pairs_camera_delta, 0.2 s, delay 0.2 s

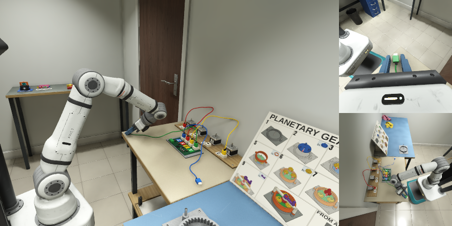R -223 102 1071, -77 50 39, 24 -33 91, 28. Camera 495, 4 -94 -35

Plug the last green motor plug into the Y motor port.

position x=+0 y=+5 z=+2 rotation rx=+0.0 ry=+0.1 rz=-0.1 grip=-28
